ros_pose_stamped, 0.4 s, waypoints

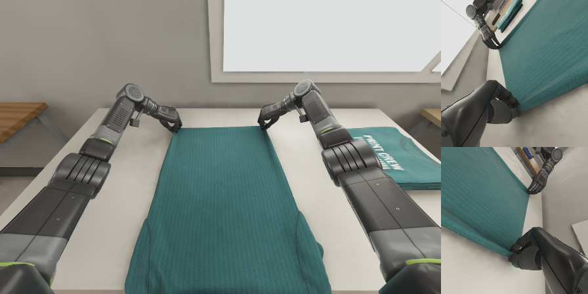R 679 -210 829, 20 0 -98, 6 100 1, 0, tips 15 43 125, 21 56 127, 2 49 126, -13 47 122, -28 49 109. L 662 213 827, 19 0 -98, -10 99 -3, 0, tips 15 -40 126, 20 -55 127, 4 -53 127, -13 -47 121, -28 -49 109. Base. Head 0 42. Camera 132 0 1307, 66 0 -75, 0 -100 0
right_pose: {position: {x: 0.6790, y: -0.2104, z: 0.8288}, orientation: {x: 0.029, y: 0.995, z: 0.002, w: 0.099}}
right_gripper: {position: 0.0000}
right_thumb: {thumb_x: 0.0151, thumb_y: 0.0430, thumb_z: 0.1251}
right_index: {index_x: 0.0208, index_y: 0.0558, index_z: 0.1267}
right_middle: {middle_x: 0.0016, middle_y: 0.0492, middle_z: 0.1258}
right_ring: {ring_x: -0.0128, ring_y: 0.0471, ring_z: 0.1218}
right_little: {little_x: -0.0279, little_y: 0.0492, little_z: 0.1087}
left_pose: {position: {x: 0.6616, y: 0.2134, z: 0.8271}, orientation: {x: -0.053, y: 0.994, z: -0.008, w: 0.097}}
left_gripper: {position: 0.0000}
left_thumb: {thumb_x: 0.0153, thumb_y: -0.0399, thumb_z: 0.1257}
left_index: {index_x: 0.0204, index_y: -0.0552, index_z: 0.1268}
left_middle: {middle_x: 0.0044, middle_y: -0.0529, middle_z: 0.1266}
left_ring: {ring_x: -0.0129, ring_y: -0.0472, ring_z: 0.1213}
left_little: {little_x: -0.0279, little_y: -0.0492, little_z: 0.1092}
base: {forward: 0.0000, left: 0.0000, turn_left: 0.000}
head: {pan: -0.002, tilt: 0.734}

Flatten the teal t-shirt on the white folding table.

right_pose: {position: {x: 0.7092, y: -0.2250, z: 0.8269}, orientation: {x: 0.043, y: 0.989, z: 0.004, w: 0.140}}
right_thumb: {thumb_x: 0.0191, thumb_y: 0.0795, thumb_z: 0.1060}
right_index: {index_x: 0.0194, index_y: 0.0328, index_z: 0.1160}
right_middle: {middle_x: 0.0049, middle_y: 0.0386, middle_z: 0.1196}
left_pose: {position: {x: 0.7077, y: 0.2015, z: 0.8263}, orientation: {x: -0.031, y: 0.990, z: -0.006, w: 0.137}}
left_thumb: {thumb_x: 0.0192, thumb_y: -0.0789, thumb_z: 0.1059}
left_index: {index_x: 0.0193, index_y: -0.0313, index_z: 0.1157}
left_middle: {middle_x: 0.0047, middle_y: -0.0405, middle_z: 0.1196}
left_ring: {ring_x: -0.0128, ring_y: -0.0467, ring_z: 0.1211}
left_little: {little_x: -0.0278, little_y: -0.0498, little_z: 0.1091}
